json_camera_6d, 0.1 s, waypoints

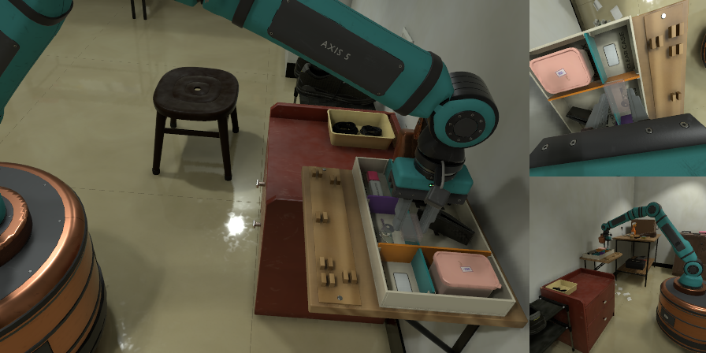R 249 80 729, -8 77 64, -99 -11 1, 33. Base. Camera 1209, 8 -77 -63
{"arm": {"position": [0.249, 0.080, 0.729], "rotation": [-0.074, 0.633, -0.770, -0.994, -0.109, 0.007], "gripper": 0.033}, "base": [0.000, 0.000, 0.000]}

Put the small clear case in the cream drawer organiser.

{"arm": {"position": [0.236, 0.117, 0.688], "rotation": [-0.090, 0.628, -0.773, -0.993, -0.121, 0.018], "gripper": 0.001}, "base": [0.000, -0.001, 0.000]}
